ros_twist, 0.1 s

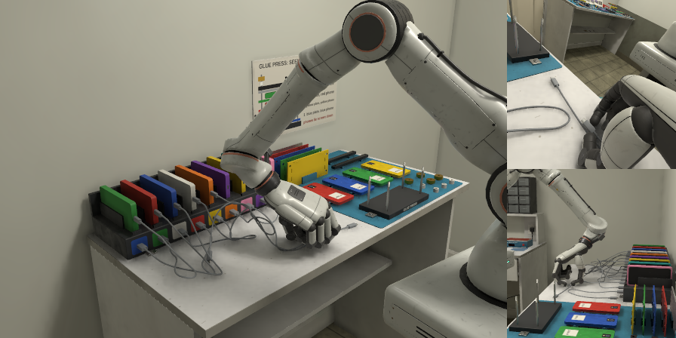R 520 62 -1, 10 -24 -97, -82 -57 5, 5, tips 24 47 154, 25 86 157, 9 61 105, -14 58 92, -31 56 83. Base. Camera -288 748 572, 79 -51 -34, -55 -84 -2

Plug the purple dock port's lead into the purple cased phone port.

twist: {linear: {x: 0.003, y: -0.002, z: -0.008}, angular: {x: -0.01, y: 0.00, z: -0.60}}
gripper: {position: 0.000}
thumb: {thumb_x: -0.001, thumb_y: 0.012, thumb_z: 0.000}
index: {index_x: 0.000, index_y: -0.020, index_z: -0.010}
middle: {middle_x: 0.000, middle_y: -0.010, middle_z: -0.037}
ring: {ring_x: 0.000, ring_y: 0.007, ring_z: -0.037}
little: {little_x: 0.002, little_y: 0.006, little_z: -0.041}
cmd_vel: {linear: {x: 0.000, y: 0.000}, angular: {z: 0.00}}
